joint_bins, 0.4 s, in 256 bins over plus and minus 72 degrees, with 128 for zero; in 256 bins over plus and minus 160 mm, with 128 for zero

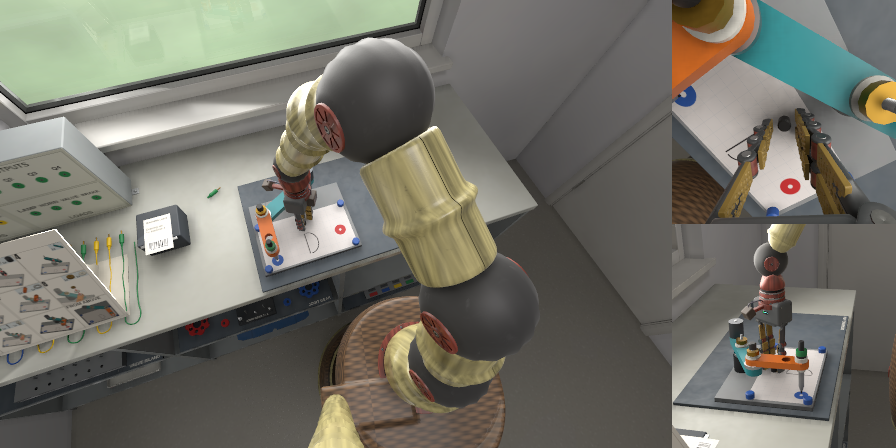R joints -29 16 32 103 0 29 137, 464 241 46, 0 0 -100, 95 -31 0, 30. Torso joints 255. Camera 39 189 875, 44 -5 -90, -10 -99 0

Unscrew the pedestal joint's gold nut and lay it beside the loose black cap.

128 118 122 131 128 141 140 76 128
